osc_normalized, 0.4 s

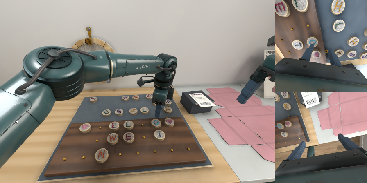R 352 -382 229, 13 -1 -99, 0 -100 1, 110. L 480 -127 84, 0 0 -100, 91 -41 0, 50. Base. Camera 119 -6 413, 85 -6 -53, -7 -100 0

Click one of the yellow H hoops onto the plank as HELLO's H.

[0.000, 0.000, 0.000, 0.000, 0.000, 0.000, -1.00, 0.321, 0.468, -0.031, 0.003, 0.005, -0.186, 0.10, 0.000, 0.000, 0.000]
